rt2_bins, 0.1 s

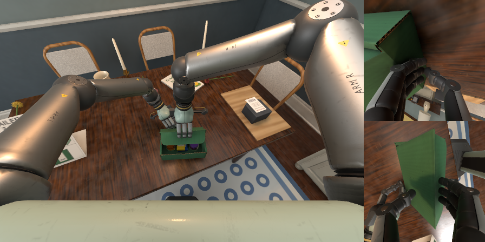R 469 -8 948, -7 -1 -100, -100 -6 7, 47, tips 0 -28 144, 23 37 146, 0 37 146, -23 37 146. L 566 36 821, -31 -55 -77, 95 -16 -27, 0, tips 0 8 145, 23 -4 146, 0 -6 147, -23 -6 146. Base. Head 0 55. Camera 127 1 1498, 57 0 -82, 0 -100 0

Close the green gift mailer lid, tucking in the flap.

0 124 128 125 128 114 128 190 128 128 128 128 128 128 128 128 128 128 128 128 128 128 128 128 128 128 255 128 128 128 128 128 128 128 128 128 128 128 128 128 128 128 128 128
